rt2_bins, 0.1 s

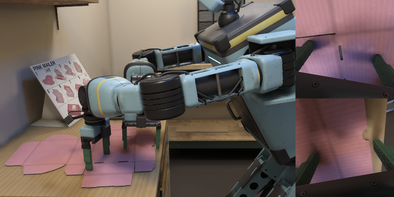R 431 52 20, 5 -1 -100, -100 4 -5, 100. L 572 132 15, 0 0 -100, -36 -93 0, 109. Base. Camera 435 1100 457, -3 -97 -25, -100 4 -4

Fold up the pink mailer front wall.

0 128 128 127 128 128 128 23 128 128 128 128 128 128 1 128 128 128
